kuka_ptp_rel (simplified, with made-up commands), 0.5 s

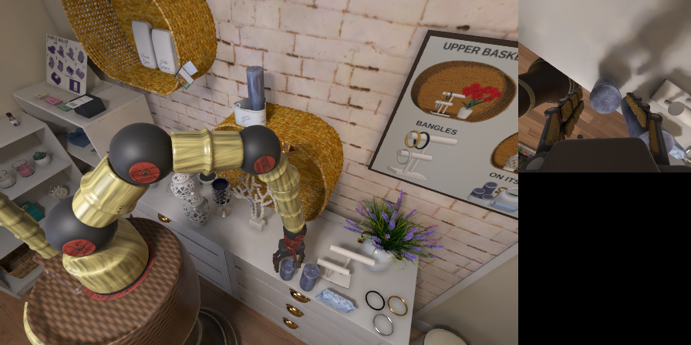R joints 43 48 44 74 0 14 -81, 424 -363 96, 0 0 -100, 61 -79 0, 88. Torso joints 537. Base. Camera -52 -469 1113, 63 33 -70, 46 -89 0

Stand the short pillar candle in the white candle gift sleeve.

GRIP(57.1)
